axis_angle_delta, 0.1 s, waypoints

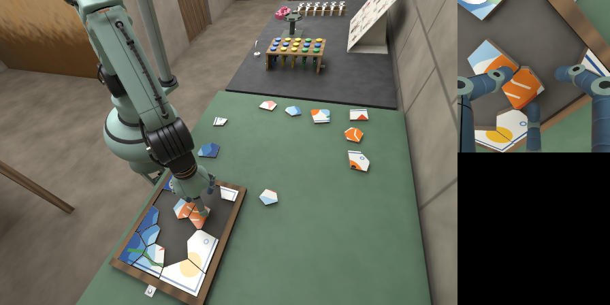R 398 -160 53, 0 0 -100, 90 43 0, 57, tips 0 -36 146, 32 18 146, -32 18 146. Base. Camera 696 -305 596, -46 46 -76, 80 58 -14

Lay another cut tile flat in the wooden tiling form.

position: 8.8 7.7 -0.3; rotation: 0.00 -0.01 1.00 12.7; gripper: 5.8; thumb: 0.0 -0.1 0.0; index: 0.1 0.0 0.0; middle: 0.0 0.0 0.1
base: 0.0 0.0 0.0
